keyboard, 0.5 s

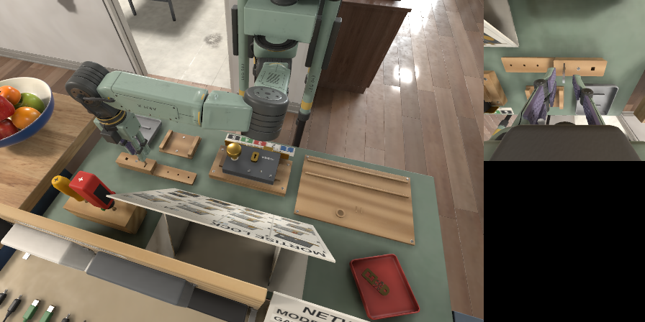R -316 585 416, 1 100 2, -96 0 28, 30. Base. Camera 687, -2 84 54, 100 2 0

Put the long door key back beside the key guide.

> d1 f23 w1 k1 x12
